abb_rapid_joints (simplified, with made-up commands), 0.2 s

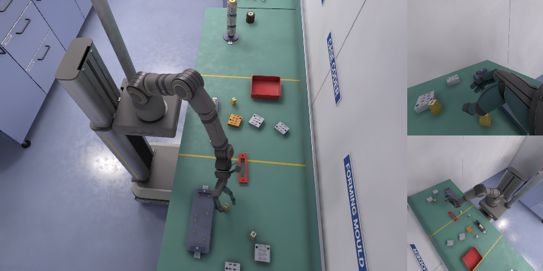R joints 19 53 -14 100 83 -44 39, 440 -394 86, 56 -60 -57, -73 -68 -1, 35, tips 12 16 105, 20 63 106, 5 63 105. Torso joints 586. Base. Camera 432 -659 1142, -10 48 -87, 99 11 -6
MoveAbsJ [18.6,53.0,-13.8,100.0,82.9,-43.6,38.6], v10, fine, tool0;
g_MoveTo 34.8;
Set_thumb [12.2,15.8,104.8];
Set_index [20.2,63.4,105.9];
Set_middle [5.3,63.1,105.4];
Set_torso [585.9];
Set_base [0.0,0.0,0.0];

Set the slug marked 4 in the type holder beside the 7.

MoveAbsJ [22.6,57.4,-17.0,94.1,64.0,-34.4,46.7], v200, fine, tool0;
g_MoveTo 34.6;
Set_thumb [12.3,15.5,104.9];
Set_index [20.1,63.4,105.9];
Set_base [-0.1,0.1,0.0];
